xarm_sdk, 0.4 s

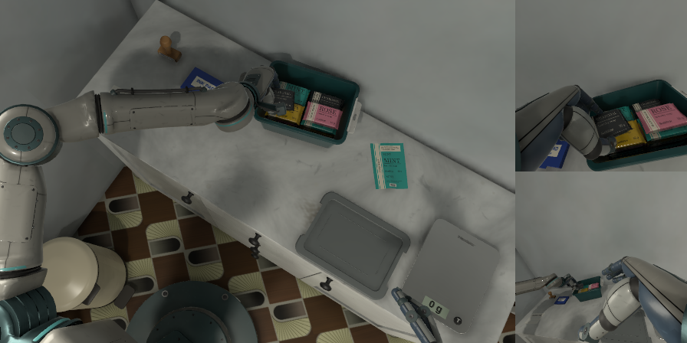R 404 -223 407, 10 83 -54, 99 -3 13, 93, tips 15 -10 122, 21 103 119, 4 105 123, -13 105 119, -28 101 98. L 712 169 135, 24 -28 -93, -84 -54 -6, 23, tips 16 -16 122, 14 -75 123, 7 -33 71, -8 -29 64, -17 -31 57. Camera 341 -68 1010, 22 17 -96, 62 -78 0
right.set_servo_cartesian([403.7, -222.9, 406.6, 166.9, -56.0, 99.1])
right.set_gripper_position(850)
right.move_thumb(14.8, -9.7, 122.0)
right.move_index(21.3, 103.4, 119.1)
right.move_middle(3.9, 105.1, 122.9)
right.move_ring(-12.6, 105.4, 119.5)
right.move_little(-28.3, 101.5, 98.4)
left.set_servo_cartesian([711.5, 168.9, 134.7, -176.5, -21.2, -58.7])
left.set_gripper_position(213)
left.move_thumb(15.9, -15.6, 122.1)
left.move_index(14.1, -75.3, 122.9)
left.move_middle(7.2, -32.5, 70.6)
left.move_ring(-7.6, -28.9, 64.3)
left.move_little(-16.8, -30.7, 56.7)

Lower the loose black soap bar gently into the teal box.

right.set_servo_cartesian([403.6, -223.1, 406.7, 166.9, -56.0, 99.1])
left.set_servo_cartesian([726.1, 156.1, 124.6, -177.8, -19.9, -69.6])
left.set_gripper_position(77)
left.move_thumb(16.9, -30.5, 119.2)
left.move_index(15.9, -60.6, 121.1)
left.move_middle(7.0, -32.1, 70.8)
left.move_ring(-8.0, -29.2, 62.9)
left.move_little(-15.9, -30.7, 57.2)
